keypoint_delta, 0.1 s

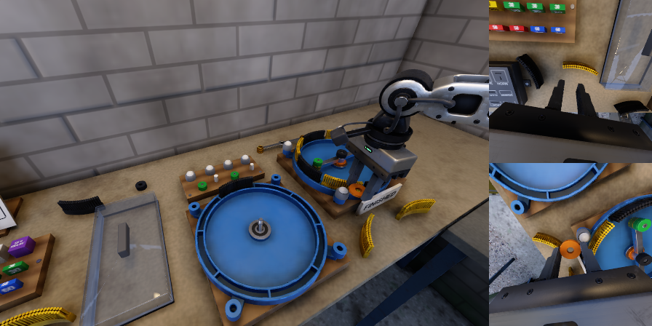R 253 327 323, 0 100 0, -26 0 96, 37. L -363 327 81, 2 100 1, 97 -2 25, 24. Base. Camera 446, 0 63 78, 100 0 0

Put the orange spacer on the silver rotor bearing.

R500500500498500510503500491 L443501475488501512504499480 B500500500
